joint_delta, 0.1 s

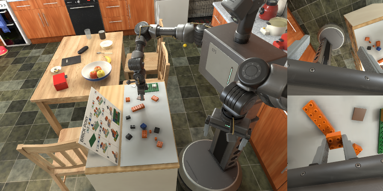R joints 86 48 -116 107 -63 -11 -15, 453 -343 92, 0 0 -100, -30 -95 0, 30. L joints 153 51 -121 135 -80 41 -153, 352 341 461, 0 0 -100, 64 -77 0, 110. Torso joints 884. Base. Camera 701 633 1078, -19 -70 -69, -94 33 -8

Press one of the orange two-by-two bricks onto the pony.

R503574492524505492441470 L501500500501500500500500
